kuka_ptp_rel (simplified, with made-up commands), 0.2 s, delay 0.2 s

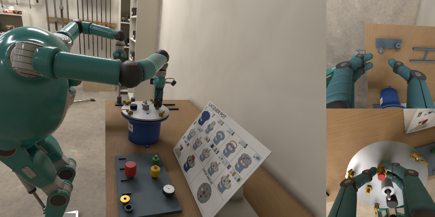R joints 98 38 -63 79 -97 97 -16, 558 -66 194, 1 0 -100, -24 -97 0, 13, tips 0 -16 145, 12 13 146, -12 15 146. L joints 94 108 -74 115 -75 83 28, 395 423 249, 1 0 -100, 100 -1 1, 34, tips 0 26 145, 12 -25 147, -12 -25 146. Torso joints 434. Base. Camera 296 -1024 561, 27 89 -37, 96 -26 9

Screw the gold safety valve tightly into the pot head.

R: PTP_REL {A1 -1.37, A2 -0.68, A3 1.99, A4 -0.21, A5 -1.77, A6 1.13, A7 22.39}
R: GRIP(0.0)
L: PTP_REL {A1 -0.19, A2 -0.20, A3 -0.17, A4 -0.12, A5 -0.10, A6 -0.16, A7 -0.03}
L: GRIP(34.0)
SET_torso({t1 0.9})
